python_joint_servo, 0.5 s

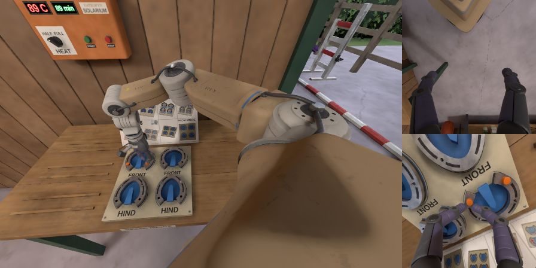R joints 90 18 -110 61 -72 9 132, 483 -249 75, 1 0 -100, 100 3 1, 11, tips 0 -14 146, 0 13 147. L joints 101 49 -118 124 -70 -6 112, 307 314 97, 0 0 -100, -63 77 0, 126, tips 0 74 147, 0 -73 147. Torso joints 536. Base. Head -56 44. Camera 66 -67 609, 40 -60 -70, -83 -56 0
right.servo_j([1.578, 0.318, -1.920, 1.067, -1.253, 0.153, 2.312])
right.gripper.move(0.011)
right.move_thumb(0.000, -0.014, 0.146)
right.move_index(0.000, 0.013, 0.147)
left.servo_j([1.771, 0.863, -2.060, 2.171, -1.215, -0.099, 1.948])
left.gripper.move(0.126)
left.move_thumb(0.000, 0.074, 0.147)
left.move_index(0.000, -0.073, 0.147)
torso.move(0.536)
base.move(0.000, 0.000, 0.000)
head.move(-0.982, 0.772)

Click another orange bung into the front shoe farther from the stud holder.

right.gripper.move(0.000)
right.move_thumb(0.000, -0.007, 0.147)
right.move_index(0.000, 0.005, 0.147)
